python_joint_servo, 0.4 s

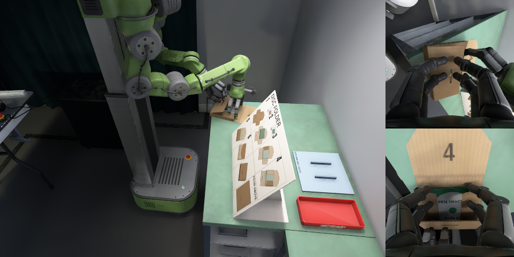R joints -29 -19 75 46 135 127 -90, 439 0 850, 0 0 -100, -28 -96 0, 72, tips 18 -44 147, 18 44 147, -18 43 146, -18 -44 147. L joints -38 -48 28 124 143 76 2, 365 54 869, 64 -19 -74, 71 -21 67, 11, tips 18 15 147, 18 -12 145, -18 -12 145, -18 15 147. Torso joints 713. Base. Camera 370 -1000 1677, -11 70 -70, 99 12 -4
right.servo_j([-0.500, -0.333, 1.304, 0.803, 2.356, 2.220, -1.578])
right.gripper.move(0.072)
right.move_thumb(0.018, -0.044, 0.147)
right.move_index(0.018, 0.044, 0.147)
right.move_middle(-0.018, 0.043, 0.146)
right.move_ring(-0.018, -0.044, 0.147)
left.servo_j([-0.664, -0.840, 0.494, 2.161, 2.488, 1.335, 0.031])
left.gripper.move(0.011)
left.move_thumb(0.018, 0.015, 0.147)
left.move_index(0.018, -0.012, 0.145)
left.move_middle(-0.018, -0.012, 0.145)
left.move_ring(-0.018, 0.015, 0.147)
torso.move(0.713)
base.move(0.000, 0.000, 0.000)

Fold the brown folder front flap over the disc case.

right.servo_j([-0.501, -0.336, 1.287, 0.810, 2.367, 2.198, -1.564])
right.move_middle(-0.018, 0.041, 0.147)
left.servo_j([-0.677, -0.852, 0.463, 2.156, 2.490, 1.285, 0.077])
left.gripper.move(0.015)
left.move_index(0.018, -0.017, 0.147)
left.move_middle(-0.018, -0.017, 0.148)
